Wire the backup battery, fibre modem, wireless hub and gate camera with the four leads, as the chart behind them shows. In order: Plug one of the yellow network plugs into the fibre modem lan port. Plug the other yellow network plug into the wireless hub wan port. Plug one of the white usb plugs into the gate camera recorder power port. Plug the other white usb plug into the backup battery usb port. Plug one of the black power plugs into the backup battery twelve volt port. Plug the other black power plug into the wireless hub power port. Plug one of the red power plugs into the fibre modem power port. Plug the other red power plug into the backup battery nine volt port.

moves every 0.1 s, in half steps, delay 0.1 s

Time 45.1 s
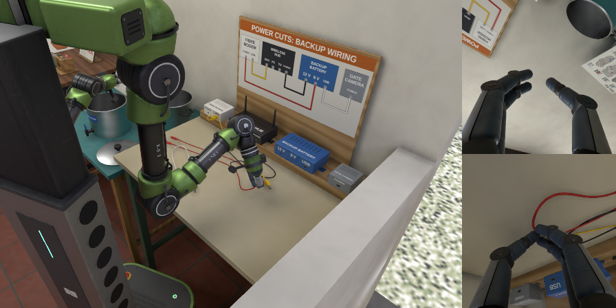C537 R528700470523595519472488595000t500491646i512503647m488502647e448668418 L403643573568507573435552555022t500520646i512481647m488481647e348667450

R466544479
R482530489502502499500t500507496i500497497m500496497
Rt500497499i500508499m500508499
Rt500489500i500515500m500515500
Rt500487500i500516500m500517500
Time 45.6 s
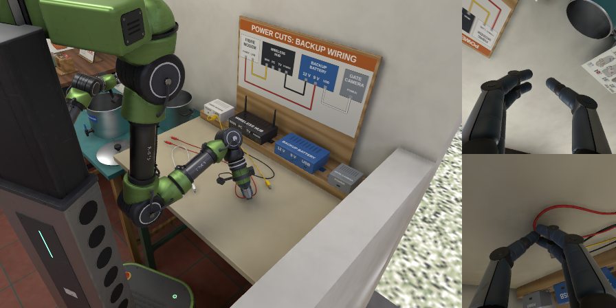C537 R522707466525595520476486596000t500491645i512506646m488505646e443667413 L403643573568507573435552555022t500520646i512481647m488481647e348667450

hold
Rt500496500i500505500m500506500
Rm500501500
R499496498
R500480500
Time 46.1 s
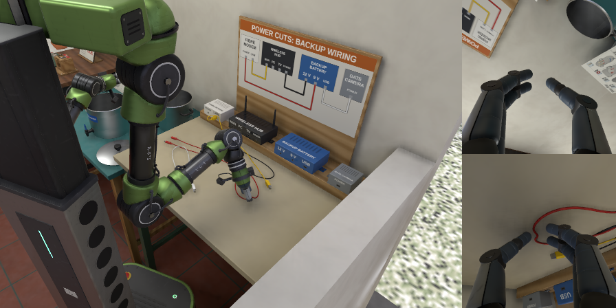C537 R522707466525595520476486596023t500479645i512519646m488519646e443667413 L403643573568507573435552555022t500520646i512481647m488481647e348667450

R502460499
R509436508
R517424515
R523430518
R519454513
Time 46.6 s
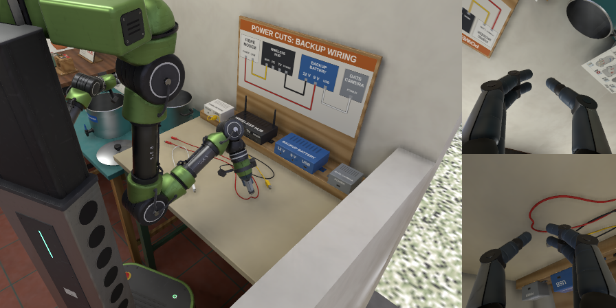C537 R524696468525595520476486596023t500479645i512519646m488519646e447668418 L403643573568507573435552555022t500520646i512481647m488481647e348667450

hold
hold
hold
R499498498501500497500
hold
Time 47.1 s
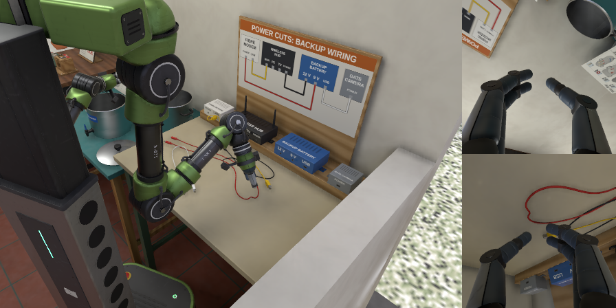C537 R526693469525595520476486596023t500479645i512519646m488519646e449668419 L403643573568507573435552555022t500520646i512481647m488481647e348667450

hold
hold
R495494510506502494500
R492486521512506486500
R486484536521514481500
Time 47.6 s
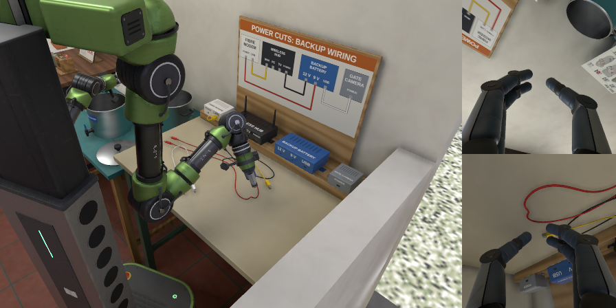C537 R525692471531592524477483596023t500479645i512519646m488519646e448668418 L403643573568507573435552555022t500520646i512481647m488481647e348667450

R484486549529518480500
R481492560535522485500
R481496565536522488500
R481500560531518492500
R484502549523512495500
